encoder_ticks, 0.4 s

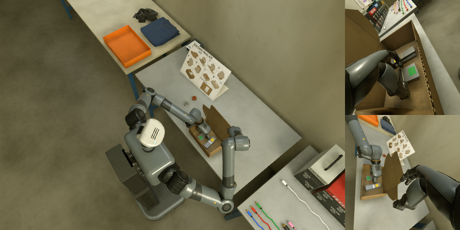R joints 34 50 -3 129 79 -98 6, 495 -173 1166, 1 0 -100, 63 78 0, 62, tips 17 7 124, 27 86 125, 6 86 125, -16 86 121. L joints 41 51 -70 109 60 -40 -5, 490 35 823, 0 0 -100, -34 94 0, 27, tips 17 -16 108, 26 -74 109, 6 -45 63, -14 -43 56. Torso joints 700. Base. Camera -45 -431 2438, 24 41 -88, 83 -55 -3
2435,2622,2016,3520,2943,935,2115,62,17,7,124,27,86,125,6,86,125,-16,86,121,2517,2624,1257,3291,2729,1588,1990,27,17,-16,108,26,-74,109,6,-45,63,-14,-43,56,700,0,0,2048

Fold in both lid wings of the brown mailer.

2435,2622,2016,3521,2942,935,2115,62,17,7,124,27,86,125,6,86,125,-16,86,121,2562,2682,1309,3386,2784,1517,2029,34,17,-12,111,26,-80,112,6,-44,72,-13,-41,65,701,0,0,2048
